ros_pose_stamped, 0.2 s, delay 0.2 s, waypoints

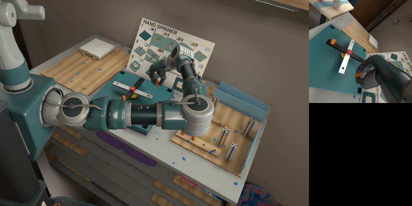R 492 -340 993, 12 -6 -99, 45 89 0, 7, tips 15 34 124, 24 57 126, 6 55 125, -10 43 56, -22 42 51. Base. Camera -406 -443 1708, 72 9 -68, 20 -98 9
pose: {position: {x: 0.4919, y: -0.3401, z: 0.9932}, orientation: {x: 0.232, y: 0.970, z: -0.016, w: 0.065}}
gripper: {position: 0.0072}
thumb: {thumb_x: 0.0145, thumb_y: 0.0342, thumb_z: 0.1241}
index: {index_x: 0.0239, index_y: 0.0574, index_z: 0.1257}
middle: {middle_x: 0.0064, middle_y: 0.0553, middle_z: 0.1247}
ring: {ring_x: -0.0101, ring_y: 0.0427, ring_z: 0.0560}
little: {little_x: -0.0219, little_y: 0.0420, little_z: 0.0510}
base: {forward: 0.0000, left: 0.0000, turn_left: 0.000}

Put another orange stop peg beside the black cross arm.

pose: {position: {x: 0.5501, y: -0.2627, z: 0.9846}, orientation: {x: 0.220, y: 0.973, z: -0.015, w: 0.071}}
gripper: {position: 0.0000}
thumb: {thumb_x: 0.0164, thumb_y: 0.0459, thumb_z: 0.1204}
index: {index_x: 0.0224, index_y: 0.0506, index_z: 0.1231}
middle: {middle_x: 0.0060, middle_y: 0.0521, middle_z: 0.1233}
ring: {ring_x: -0.0102, ring_y: 0.0430, ring_z: 0.0558}
little: {little_x: -0.0215, little_y: 0.0419, little_z: 0.0509}
base: {forward: -0.0003, left: -0.0006, turn_left: -0.001}
